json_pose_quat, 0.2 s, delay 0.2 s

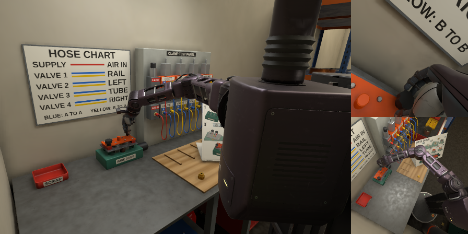R 477 -584 126, 0 1 -100, 55 -84 -1, 35, tips 13 16 105, 20 63 105, 5 63 106, -8 35 49, -18 34 44. Base. Camera 203 325 497, 4 -95 -30, -100 -5 4
{"arm": {"position": [0.477, -0.584, 0.126], "rotation": [0.005, -0.958, -0.286, 0.000], "gripper": 0.035, "thumb": [0.013, 0.016, 0.105], "index": [0.020, 0.063, 0.105], "middle": [0.005, 0.063, 0.106], "ring": [-0.008, 0.035, 0.049], "little": [-0.018, 0.034, 0.044]}, "base": [0.000, 0.000, 0.000]}

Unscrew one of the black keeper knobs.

{"arm": {"position": [0.479, -0.585, 0.125], "rotation": [0.001, -0.987, 0.162, 0.002], "gripper": 0.037, "thumb": [0.012, 0.015, 0.105], "index": [0.020, 0.064, 0.105], "middle": [0.005, 0.064, 0.106], "ring": [-0.008, 0.034, 0.053], "little": [-0.018, 0.033, 0.049]}}
